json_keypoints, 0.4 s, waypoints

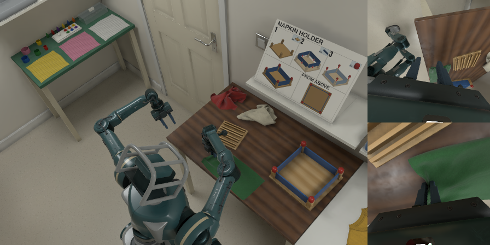R 474 129 773, 0 -5 -100, -1 -100 5, 9. L 400 386 903, 6 -42 -91, 93 -30 20, 40. Base. Camera -169 -654 2369, 33 53 -78, 73 -67 -14
{"right": {"points": [474.1, 135.0, 893.0, 474.3, 143.1, 772.4, 474.0, 114.2, 773.9]}, "left": {"points": [392.2, 435.9, 1011.5, 427.5, 377.0, 908.6, 371.8, 395.0, 896.6]}, "base": [0.0, 0.0, 0.000]}

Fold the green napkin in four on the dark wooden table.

{"right": {"points": [474.2, 131.4, 892.0, 474.3, 138.1, 771.5, 474.1, 112.2, 772.8]}, "left": {"points": [392.4, 435.9, 1011.3, 427.6, 377.0, 908.4, 372.0, 395.0, 896.4]}, "base": [0.1, 0.0, 0.000]}
